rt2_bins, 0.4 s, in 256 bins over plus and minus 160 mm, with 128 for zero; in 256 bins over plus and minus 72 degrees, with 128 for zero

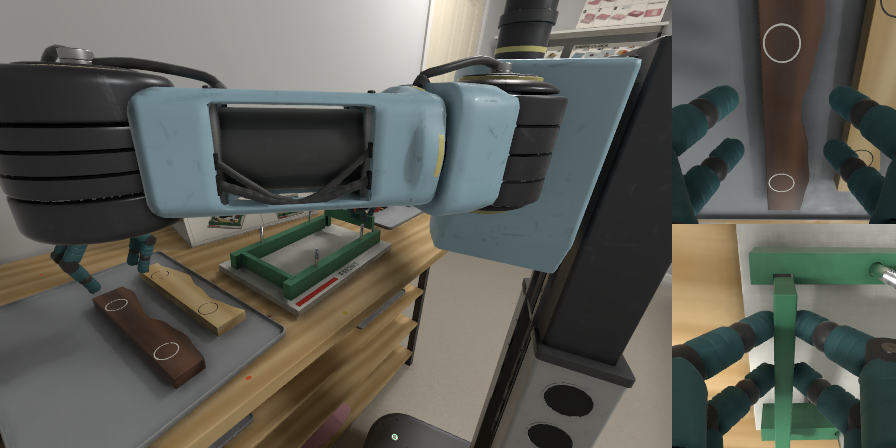R 326 -186 89, 1 2 -100, 19 98 2, 5, tips 19 -10 129, 19 11 130, -19 10 130, -19 -11 130. L 563 298 108, 0 -1 -100, -18 -98 1, 51, tips 19 33 131, 19 -34 131, -19 -34 131, -19 34 131. Base. Camera 76 521 376, 38 -84 -39, -90 -43 4

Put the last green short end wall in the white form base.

0 128 128 122 128 128 128 255 128 128 128 128 128 128 128 128 128 128 128 128 128 128 128 128 128 128 138 128 128 128 128 128 128 128 128 128 128 128 128 128 128 128
